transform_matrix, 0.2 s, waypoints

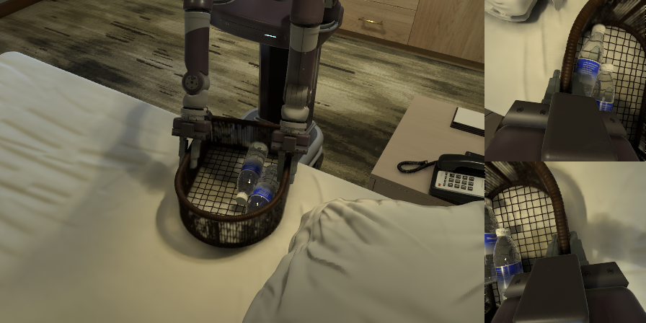R 617 74 91, 52 17 -84, 31 -95 0, 22. L 531 338 95, 52 18 -83, 32 -95 0, 22. Camera 1276 675 912, -62 -39 -68, -53 85 -1
right matrix: 0.795 0.312 0.521 0.617 0.261 -0.950 0.170 0.074 0.548 0.001 -0.837 0.091; gripper: 0.022
left matrix: 0.791 0.316 0.524 0.531 0.262 -0.949 0.176 0.338 0.553 -0.001 -0.833 0.095; gripper: 0.022

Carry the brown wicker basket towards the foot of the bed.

right matrix: 0.795 0.311 0.521 0.618 0.260 -0.950 0.171 0.072 0.548 0.000 -0.836 0.117; gripper: 0.000
left matrix: 0.792 0.314 0.523 0.531 0.263 -0.949 0.173 0.335 0.551 0.000 -0.834 0.119; gripper: 0.012
